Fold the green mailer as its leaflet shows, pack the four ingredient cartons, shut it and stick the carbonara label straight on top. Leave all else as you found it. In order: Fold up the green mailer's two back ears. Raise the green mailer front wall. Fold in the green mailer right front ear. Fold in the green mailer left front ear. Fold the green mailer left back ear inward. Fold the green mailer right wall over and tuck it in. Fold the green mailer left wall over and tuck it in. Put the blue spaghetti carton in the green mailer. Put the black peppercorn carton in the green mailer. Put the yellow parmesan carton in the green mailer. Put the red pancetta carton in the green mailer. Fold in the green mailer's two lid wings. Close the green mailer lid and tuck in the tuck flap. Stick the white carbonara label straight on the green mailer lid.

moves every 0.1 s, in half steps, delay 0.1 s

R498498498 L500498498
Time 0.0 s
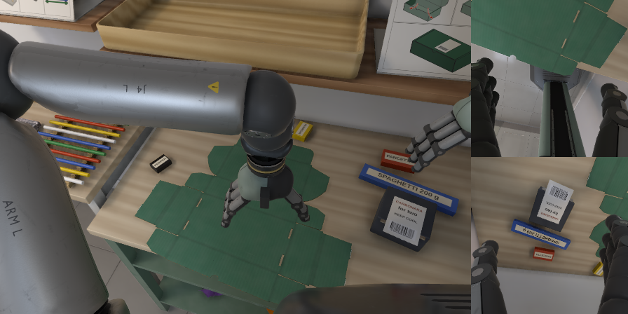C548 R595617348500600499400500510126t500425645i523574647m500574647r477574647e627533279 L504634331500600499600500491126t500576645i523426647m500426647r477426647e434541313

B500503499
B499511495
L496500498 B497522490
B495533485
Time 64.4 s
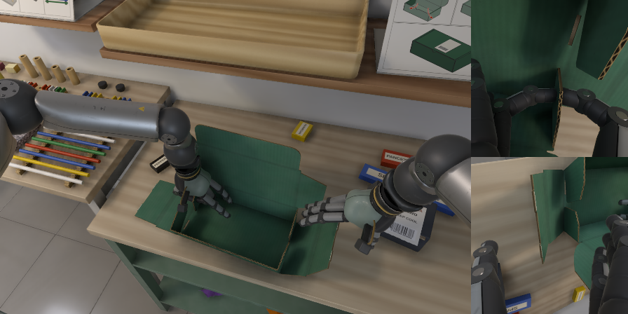C548 R545657334465593515415462535126t500424645i523574647m500574647r477570650e580578250 L461687373502600505403501525000t500517628i523414642m500502628r477420644e392586360

R514502483t500507500i500493500m500493500r500498496 L496510500
R525502469t500510500i500490500m500491500r500493497 L495514498
R537504457501500502500t500511500i500489500m500490500r500494498 L495516498
R544508452t500510500i500489500m500490500r500493499 L495516498
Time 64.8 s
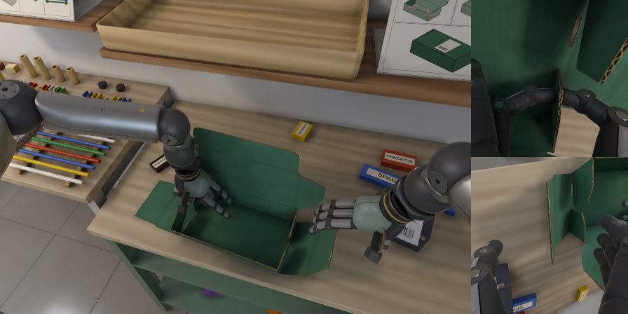C548 R549658329465592515415462535116t500432646i523566647m500566647r477565647e581579246 L461687373503600506403501525000t500517627i523414642m500502628r477422645e392586360

R546512451501500502500t500508499i500489499m500489499r500491499
R545520458501500502500t500506499i500489499m500489499r500490499e504514461
R539534469501500502500t500506500i500489500m500489500r500489500e502512475
R528548480501500502500t500506500i500489500m500489500r500489500
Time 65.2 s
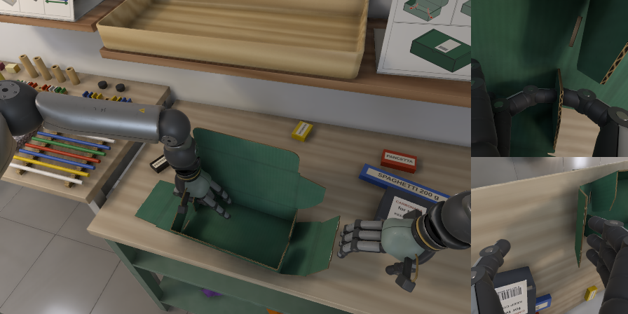C548 R560663318463591516415459535092t500442645i523551646m500551646r477553646e583584234 L461687373502600506403501525000t500518627i523414642m500502627r477422645e392586360

R516560491501500502500t500507499i500489500m500489500r500489500 Lm500519487r500501500
R505558498t500509499i500488500m500488500r500488500
R496546502501500502500t500509500i500488500m500488500r500488500
R475522509500500500500t500510500i500495500m500495500r500490500
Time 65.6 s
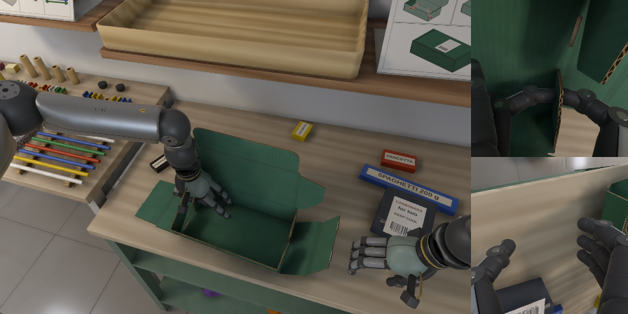C548 R563674317462591516416458535074t500449645i523540646m500540646r477541647e583587233 L461687373502600506403501525000t500518627i523414642m500502627r477423645e392586360

R441492525500502496500t500510500i500495500m500495500r500495500
R421468534501502488500t500510500m500497500r500497500
R429460528499500483500t500510500r500498500e494470540
R446460520495500480500t500502500i500498500r500497500e491464548
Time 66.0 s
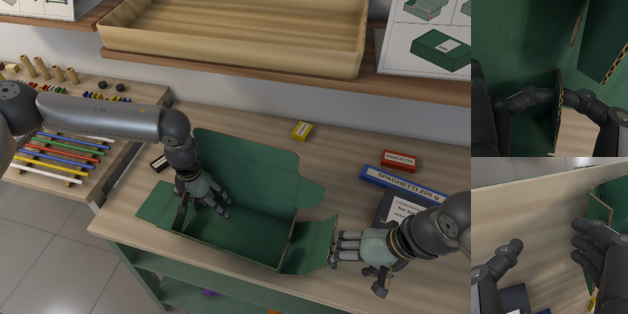C548 R551672322467593517414463535057t500459645i523534646m500534647r477534647e583586238 L461687373502600506403501525000t500518627i523414642m500502627r477423645e392586360

R451464518495500480500t500509499i500494499m500494499r500494499e488464551
R449470519497502479500t500516496i500490498m500491498r500490498
R446474522496502477500t500516497
R445478523495500478500t500499501i500504501m500505501r500504501
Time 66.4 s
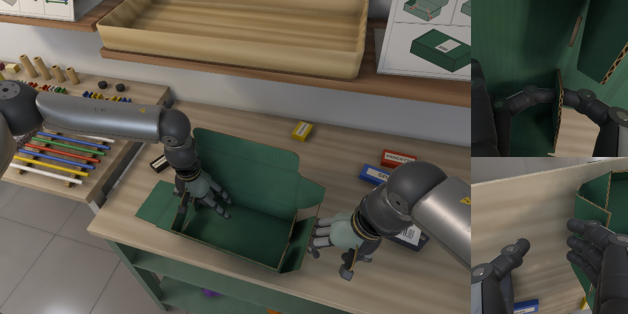C548 R540665326481597514410477537040t500469644i523527645m500527645r477527645e580579248 L461687373502600506403501525000t500518627i523414642m500502627r477423645e392586360

R444484521495500478500t500493502m500509502
R446492520495502480500m500511502
R449498519497502484500m500507501
R455504516498502486500i500502500e465478562
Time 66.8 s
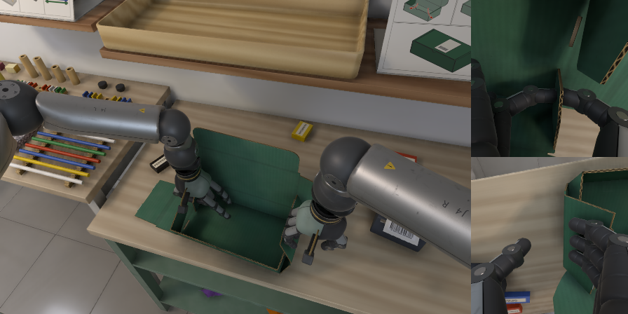C548 R529662331497599510408493538049t500467645i523532647m500534647r477532647e574572265 L461687373502600506403501525000t500518627i523414642m500502627r477423645e392586360

R462508513501500488500i500502500m500503500e467484552
R470508511503500492500
R477510508
R479510507504500498500i500503501
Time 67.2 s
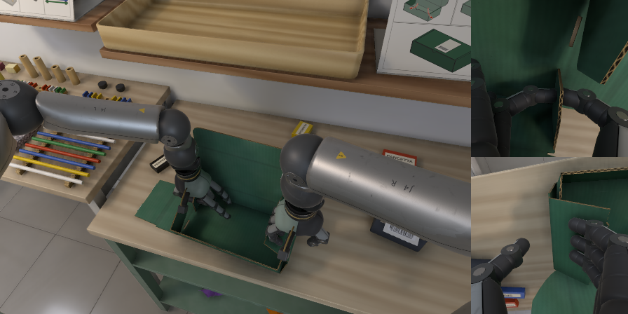C548 R523664334505599511408500539050t500466645i523531646m500534647r477533647e567568276 L461687373502600506403501525000t500518627i523414642m500502627r477423645e392586360

R481512506504500498500i500505501
R485510505
R491506504502500499500i500509502
R495504502i500511502m500504501
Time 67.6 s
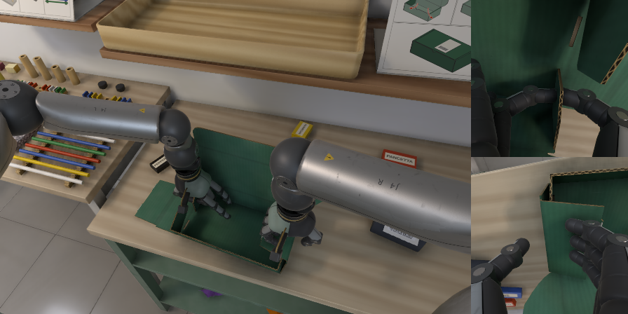C548 R520666335506599512408500539050t500466645i523527645m500533646r477533647e565569279 L461687373502600506403501525000t500518627i523414642m500502627r477423645e392586360

Ri500512502
Ri500513502m500503501
Ri500514502
Ri500514502m500502501
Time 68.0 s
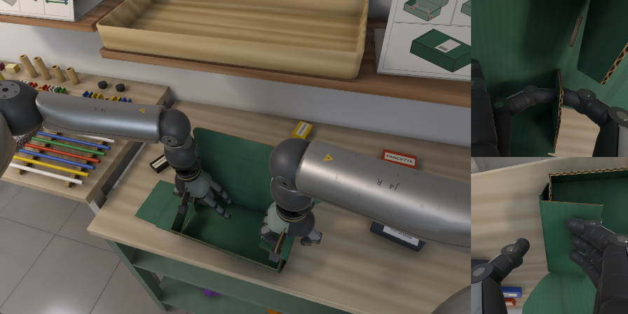C548 R520666335506599513408500538051t500466645i523529646m500535647r477533647e565569279 L461687373502600506403501525000t500518627i523414642m500502627r477423645e392586360

Ri500514502
Ri500514502m500501500
Ri500514502m500499500
R494508501504500509500i500514502m500498499
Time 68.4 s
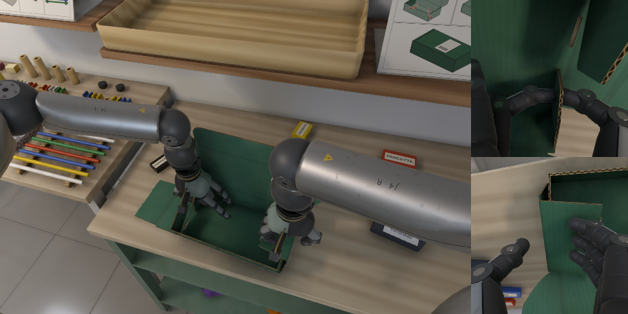C548 R520666335506599513408500538052t500466645i523531646m500536647r477533647e565569279 L461687373502600506403501525000t500518627i523414642m500502627r477423645e392586360

R492516501508498518500i500514502m500497499
R493520499511496524500
R493522499512496525500t500501500i500506501r500499500
R497528497508496523500t500502500i500497500m500497500
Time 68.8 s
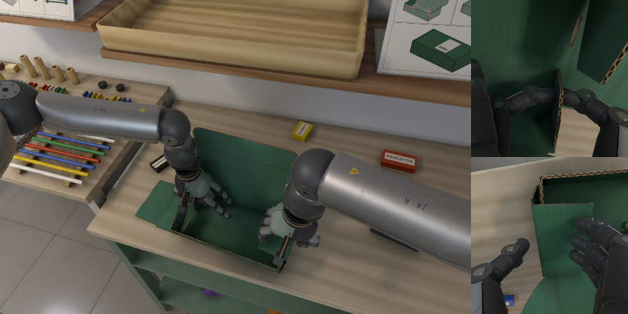C548 R518668335491598519408485536050t500466645i523539647m500533647r477533647e571574273 L461687373502600506403501525000t500518627i523414642m500502627r477423645e392586360

R501534497506496519500t500503500i500495499m500497500r500497500
R500544496502498505500t500503500i500495500m500496500r500497500
R498552496497502488500t500504500i500494501m500496500r500496500e485508535
R497562497488504475500t500503500i500489502
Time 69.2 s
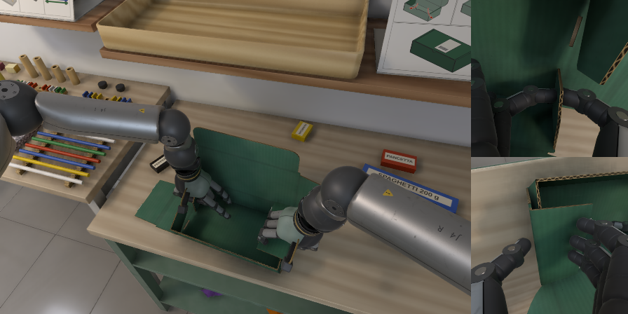C548 R517672336479595524410472533048t500468645i523541645m500534646r477530647e576581264 L461687373503600506403501525000t500518627i523414642m500502627r477423645e392586360

R497574497484504465500i500487502m500496501
R501574497487504466500i500487502m500496501
Rt500501500i500501500m500501500
Rt500505499i500498500m500498500r500496499
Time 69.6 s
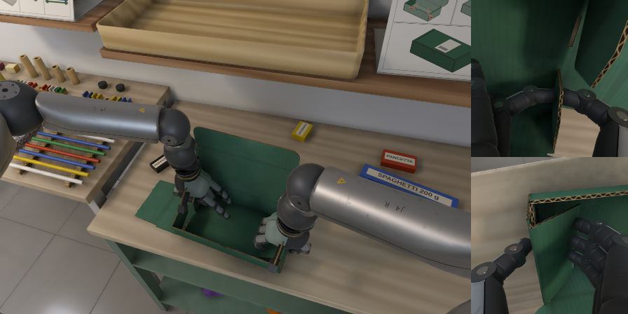C548 R516680337494598517408488536045t500470645i523536646m500533647r477529647e570580277 L460687373503600506403501525000t500518627i523414642m500502627r477423645e392586360

Rt500506499m500497500
Rt500505499
hold
R508512494498500496500m500496500
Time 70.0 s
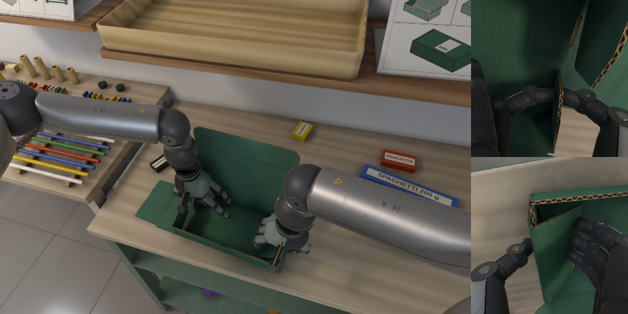C548 R516680336495598518408489537043t500473644i523538646m500534646r477531647e569579278 L461687373503600506403501525000t500518627i523414642m500502627r477423645e392586360

R506500493500500504500t500499500i500496500r500497500
R506488493502498510500t500495500i500495500m500497500r500499500
R502478495507496515500t500493501i500494500m500498500r500501500
R505470496507498515500r500502500
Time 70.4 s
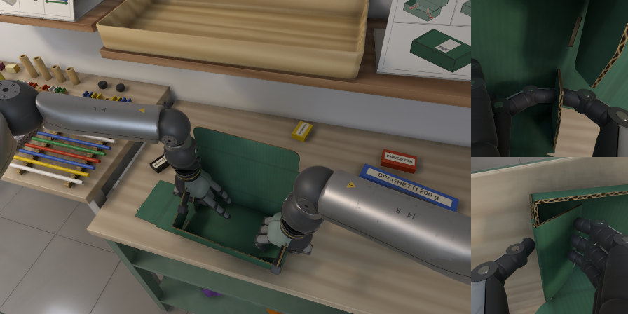C548 R516678336489597520408482536043t500472644i523536646m500533647r477530647e571580274 L461687373502600506403501525000t500518627i523414642m500502627r477423645e392586360

R514462492i500495500
R520460491t500498500i500497500
R513474494i500499500
R503492497500500500500
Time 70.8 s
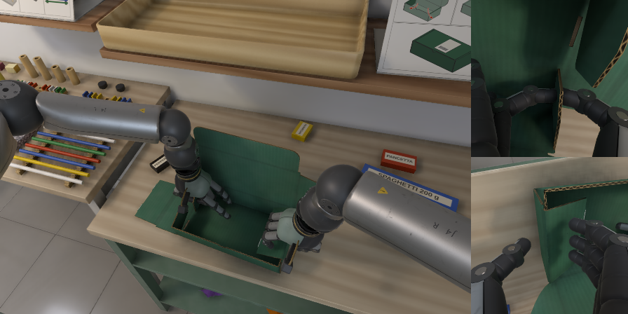C548 R519671334483596522409476535048t500467645i523531647m500532647r477532647e576579265 L461687373502600506403501525000t500518627i523414642m500502627r477423645e392586360

R498500501i500501500
R498504501t500501500i500499500m500499500r500499500
R498516501502498504500i500499500
R497526499t500503500i500498500m500498500r500497500
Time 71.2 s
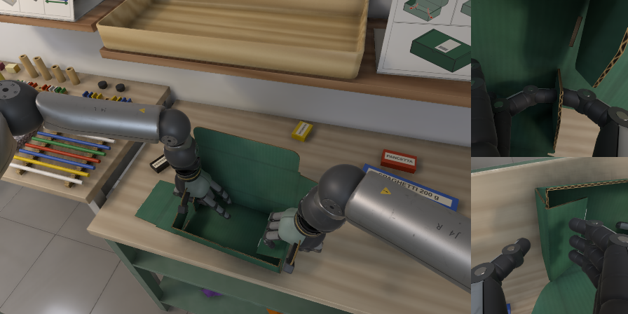C548 R519671334483596522409476534048t500467645i523531647m500532647r477532647e576579264 L461687373502600506403501525000t500518627i523414642m500502627r477423645e392586360

R496532500498500496500i500499500m500499500r500499500e492506521
R493534503494502487500t500506499i500497500m500497500r500497500
R490538507489504476500
R493540503490504474500
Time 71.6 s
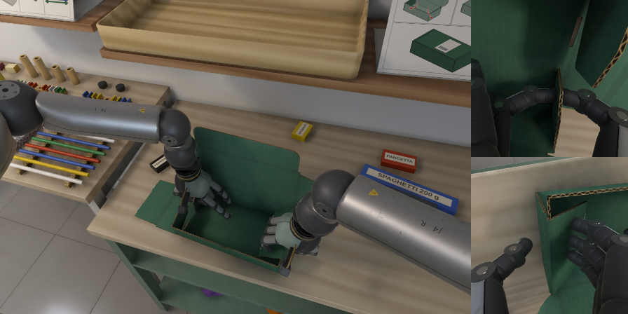C548 R518677335486597520408480535043t500470645i523535646m500531647r477529647e575581268 L461687373502600506403501525000t500518627i523414642m500502627r477423645e392586360

R499534498494504481500r500499499
hold
Rm500496500
hold
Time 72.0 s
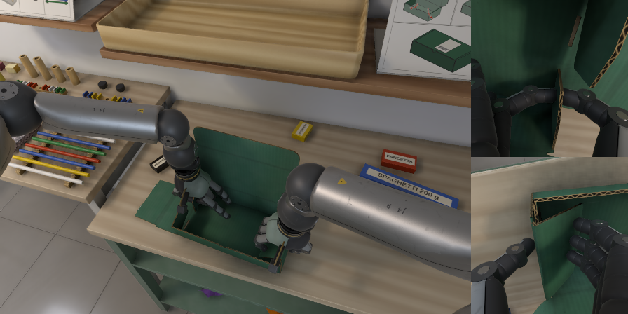C548 R516679336494598518408487537043t500473644i523537646m500533646r477530646e570579276 L461687373503600506403501525000t500518627i523414642m500502628r477423645e392586360

R510524493496500491500i500491500r500498500
hold
R502514495 L495512498
R493502499 L496508500
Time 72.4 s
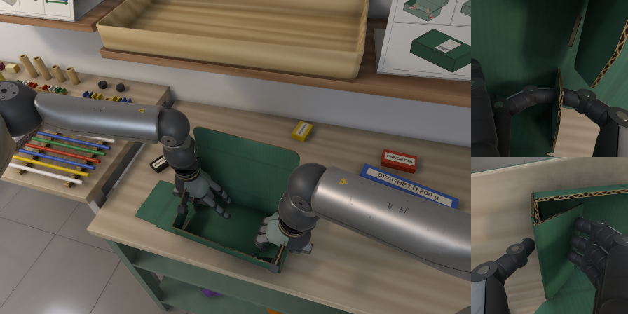C548 R516679336494598518408487537043t500473644i523537646m500533646r477530646e570579276 L461687373503600506403501525000t500518627i523414642m500502628r477423645e392587360

R491498500 L496504500
R493500499 L496502500
L496500502e500496500
Le506496499
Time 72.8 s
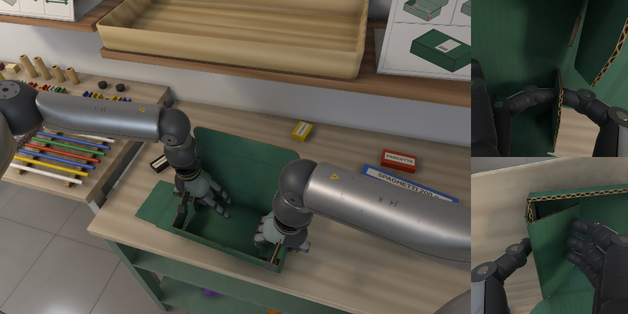C548 R515678336496599516408490537040t500472645i523533646m500529646r477528646e568578279 L461687373502600505403501525000t500517627i523414642m500502628r477423645e392586360

Lm500519484
hold
Lt500492495m500514489
Lt500495498i500499499m500509495
Lt500501500i500499500m500501500
Lm500499500
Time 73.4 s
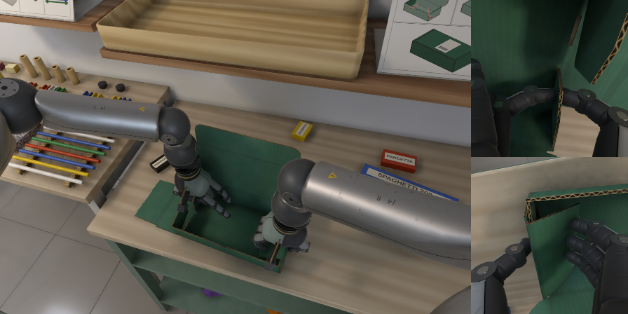C548 R515678336497599517408491537040t500471645i523533646m500529646r477528646e568578279 L461687373502600505403501525000t500518628i523415643m500502628r477423645e392585360

Lt500501500i500499499
Lm500499500
L497502497t500502500m500497500r500498499
Lt500506501i500496497m500492501r500494497
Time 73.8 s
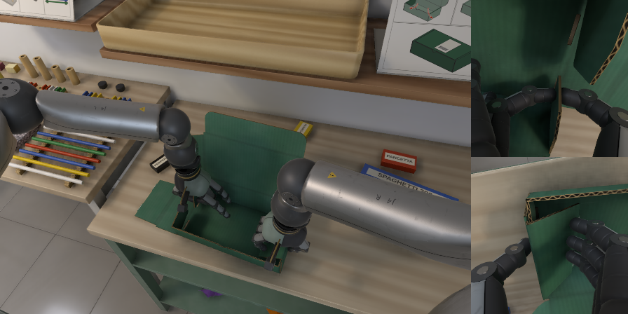C548 R515678337497599516408491537040t500471645i523533646m500529646r477528646e568578279 L460687373502600505403501525001t500519628i523414642m500500628r477423645e392585360

Lt500509500i500490493m500488500r500485492
Lt500510501i500487491m500482502r500483490
L499492498t500510501i500488491m500482502r500484490
L498470496t500511505i500492494m500482502r500488491
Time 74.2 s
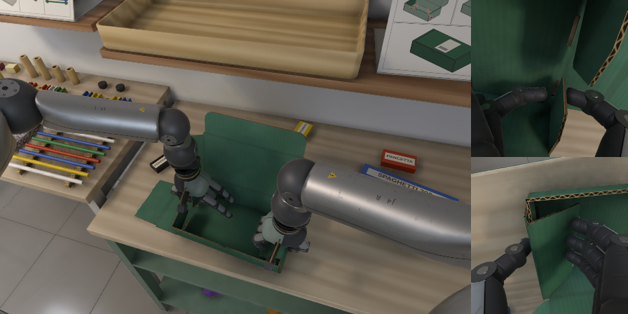C548 R515678337497599516408491537040t500471645i523533646m500529646r477528646e568578279 L460687373502600505403501524027t500529628i523402633m500484630r477406636e392585360

L495450494501504497500t500512509i500496496m500485500r500492494
L495452494507514490500t500513513i500497497m500486504r500495496
L495462494513526481500t500512513m500491506
L493474494515534476500t500512509m500489512r500499499
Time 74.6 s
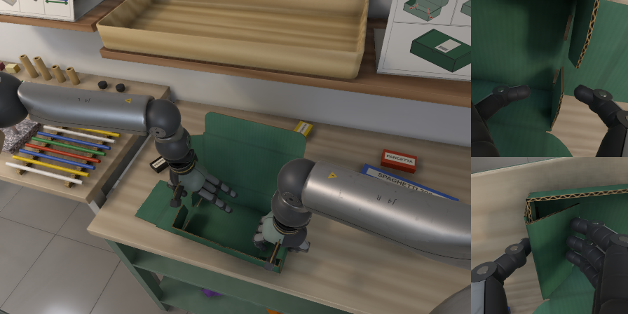C548 R515678336497599516408491537040t500471645i523533646m500529646r477528646e568578279 L460678372508599508405505531054t500541638i523399630m500469632r477398630e387581360

L491478495517536475500t500512505m500491512
L490480493517536475500t500512502m500487510e416506490
L491482491516536473500t500512500m500491504e418506484
L491484491518538472500t500512500m500487502r500498498e414514480
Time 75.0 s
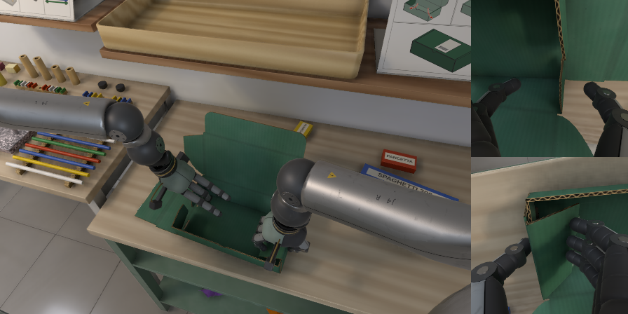C548 R515678337497599516408491537040t500471645i523532646m500529646r477528646e568578279 L459674371530594515419516557083t500555645i523398629m500455646r477399631e370581358

L490484492519538474500t500511499m500487500e415526477
L489484490517536475500t500509500m500486500e418532474
L488486488516536473500t500511500m500487500e420532468
L488488488518538472500m500489500
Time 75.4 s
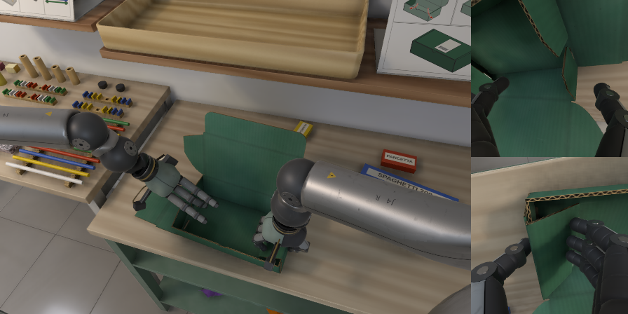C548 R515678337497599516408491537040t500471645i523532646m500529646r477528646e568578279 L457670369552584515442521579110t500567645i523398629m500440647r477399631e351585353

L487490486519538474500m500489500
L487492486517538475500m500492500
L487492486516538473500t500502500
L487494486518538472500
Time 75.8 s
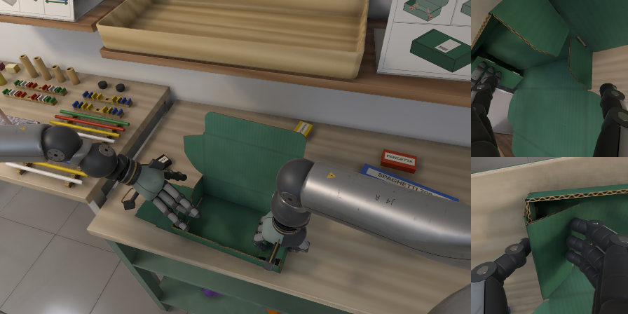C548 R515678337497599516408491537040t500471645i523532647m500529646r477528646e568578279 L455668366571570508471519594126t500575645i523398629m500427646r477399631e336592345

L486496484519536474500
L486498484517536475500
L489500485516538473500
L491506489518538472500
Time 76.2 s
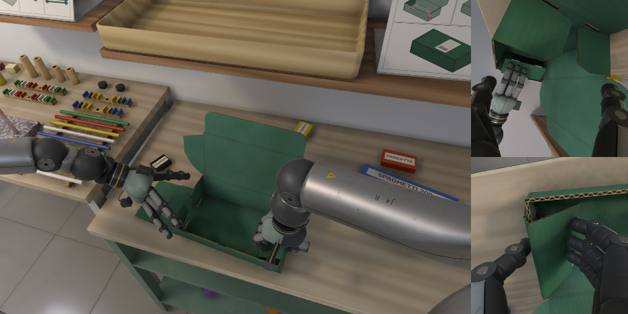C548 R515678337497599516408491537040t500471645i523532647m500529646r477528646e568578279 L453667363583555495500509600126t500576645i523398629m500426647r477399631e328597339

L492514493519538474500e515514513
L498520495517538475500
L502520499515534476500
L500518500511526482500
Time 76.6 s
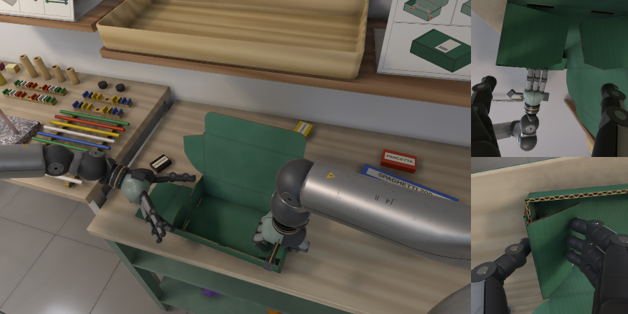C548 R515678337497599516408491537040t500471645i523532646m500529646r477528646e568578280 L452670362589540476529493596126t500576645i523398629m500426647r477399631e330600340

L500514500508518488500
L501508497504508494500
hold
hold
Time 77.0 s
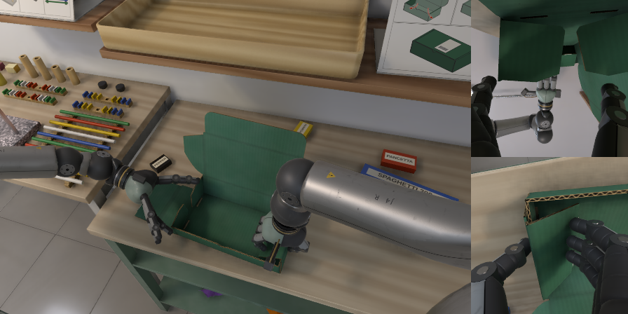C548 R515678337497599516408491537040t500471645i523532647m500529646r477528646e568578280 L451673362589534468538486591126t500576645i523398629m500426647r477399631e334603343

hold
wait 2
L503496497
hold
hold
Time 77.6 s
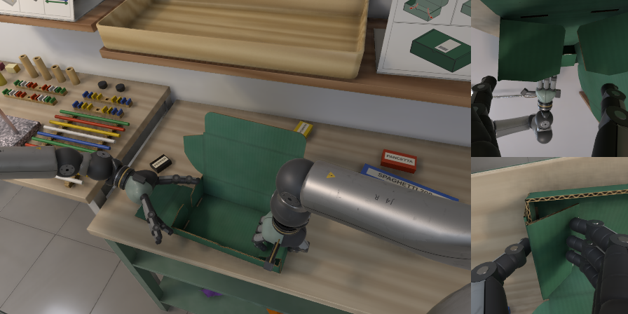C548 R515678337497599516408491537040t500471645i523532647m500529646r477528646e568578280 L452673361589534468538486591126t500576645i523398629m500426647r477399631e334603343

hold
L513508499502500504500
L522518499502498505500t500498500m500502500r500498498
L515516500t500494500m500505500
L504510500501500502500t500491500m500501500
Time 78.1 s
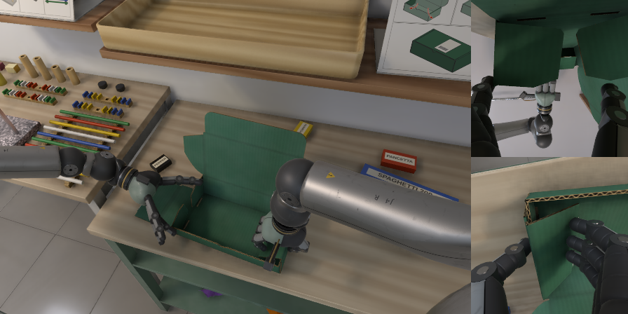C548 R515678337497599516408491537040t500471645i523532647m500529646r477528646e568578280 L454675362588536469538486591126t500576645i523398629m500426646r477399631e336604345

L502506499t500490500
L500504500t500490499
L500504500t500499500m500507502r500498498
L499504498t500498502i500504503m500517504r500500499
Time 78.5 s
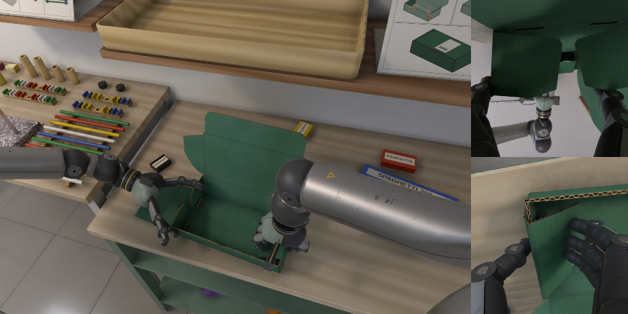C548 R515678337497599516408491537040t500471645i523532647m500529646r477528646e568578280 L455677362588537469538486591122t500565645i523398629m500426646r477400631e337604345

L499504498t500493504i500506505m500527506r500503503
Rt500504499i500494500m500498500r500498500 L500506500t500488504i500506505m500529506r500506505
L501506502t500487503i500506505m500529504r500506505
Rt500505499 L501508502t500489501i500506505r500506505
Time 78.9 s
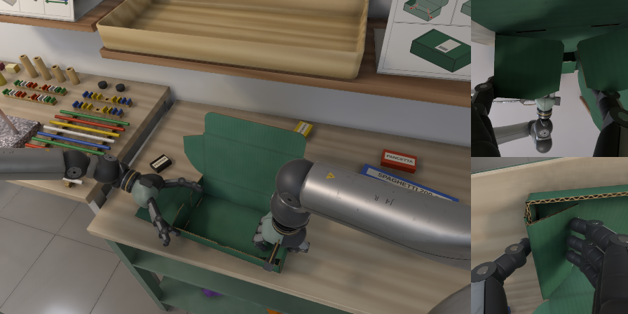C548 R515678336497599516408491537040t500471645i523531647m500529646r477528646e568578280 L454677362588536469538486591106t500562648i523402633m500438649r477403634e337605345

Ri500495499m500498500r500498500 L501510502i500507505m500518500r500505504
Rt500504500m500499500r500499500 L501510502t500492500i500507504m500519500
Rt500502500 Lt500491500i500507504m500520500r500502501
Rt500501500i500496499m500501500r500501500 Lt500490499i500507504m500522499
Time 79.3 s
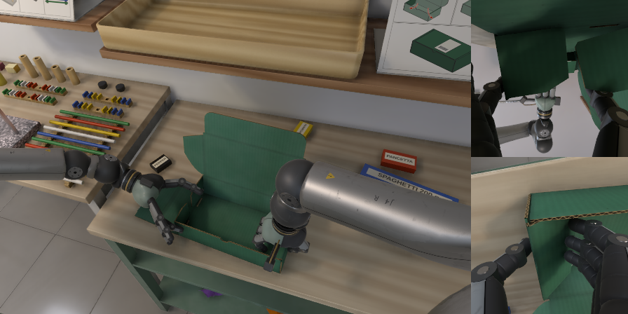C548 R515678336497599516408491537037t500472644i523531647m500527646r477526646e567578280 L455677362588536468539485591095t500556648i523410639m500443649r477410639e338605346

Lt500490499i500507504m500523499r500501501
Ri500497500 Li500507504r500504502
Rt500501500r500501500 Lt500493499i500506503m500524499
Rt500499500 L500506504502496505500t500489499m500531498r500502501
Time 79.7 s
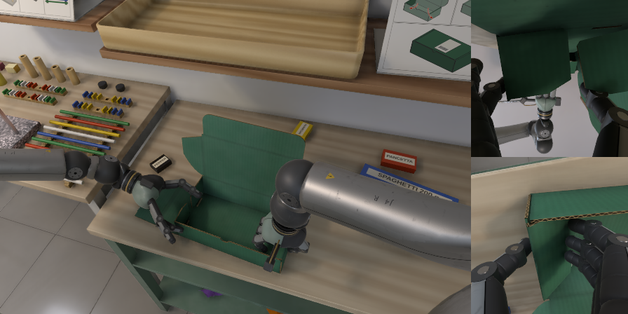C548 R515678336497599516408491537038t500471645i523530647m500528646r477526646e567578280 L455678361588536468539486591083t500547647i523418643m500446648r477413641e338605346

Rm500501500 L499506503502496510500t500493500m500527499r500503501
Rr500501500 L497506503502496510500t500494499i500502501m500525498r500504502
L497506503502496510500t500502499m500515499
Rt500501500 L499506503502496510500t500507499m500509499r500505502
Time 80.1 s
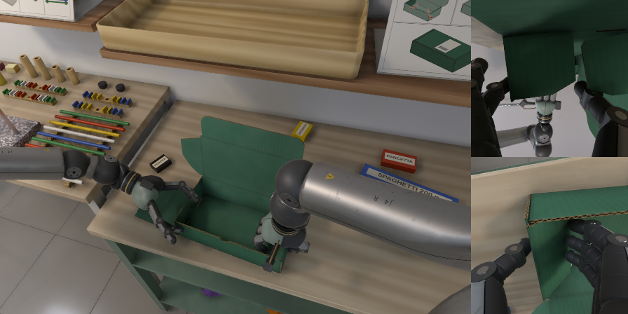C548 R515678336497599516408491537040t500470645i523530647m500528646r477527646e567578280 L454678360586541469538488592072t500540646i523421645m500450648r477417643e337604346

R502500499t500502500 L497506503502498510500t500510500m500504500
Rm500499500 L497506503503498507500t500510500i500498499m500501500r500502500
Rr500499500 Lt500509500i500494497m500499500r500496498
Lt500509499i500491495m500498499r500492496
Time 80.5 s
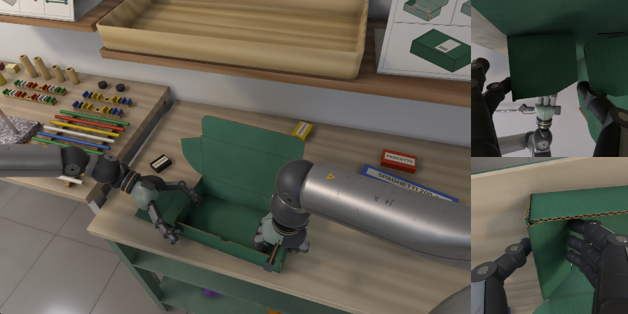C548 R515678336497599516408491537039t500471645i523530647m500528647r477527646e567578280 L454678360584546471538489592077t500545646i523422645m500451648r477422645e337602346

Lt500507499i500490494r500490495
Rt500501500r500501500 Lt500503500m500505500
Rt500500499m500501500 Lt500498500i500499500m500511500r500499500
Lt500494500i500504503m500515500r500505503
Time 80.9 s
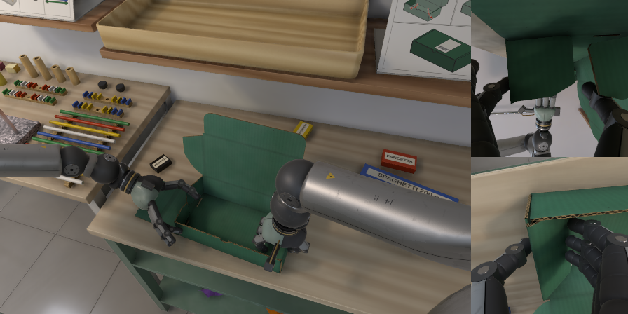C548 R515678336497599516408491537039t500471645i523530647m500528646r477527646e567578280 L454679360584547472537488592086t500551645i523413640m500448647r477412640e337602345

Rt500499500 L499498498i500505503r500507504
Rt500501500 L498486501t500501501i500500499m500505502r500501500
Rt500503500i500497499m500499500r500499500 L498474501t500512502i500489493m500486502r500489493
Rt500504500i500496499m500498500r500498500 L496476502499502498500t500526499i500487491m500473500r500484490
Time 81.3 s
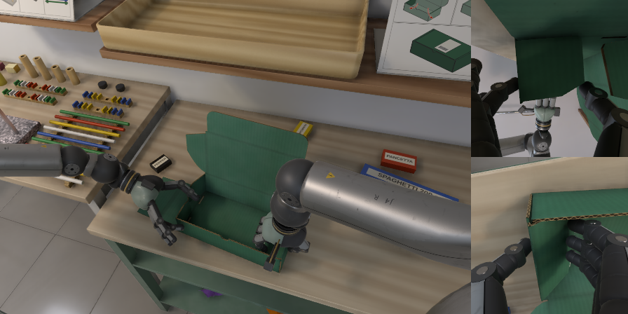C548 R515678337497599516408491537040t500471645i523530647m500528647r477528646e568578280 L454678360584547472537489592072t500547646i523416642m500458647r477417643e336602345

L494482507499502494500t500521499i500488491m500474498r500484489
Rt500502500m500499500r500499500 L493488510501502493500i500490492r500490492
Rt500501500i500497500 L493490510501500493500t500508498i500494495
Rm500501500r500501500 L493490510501500493500t500506498i500495497
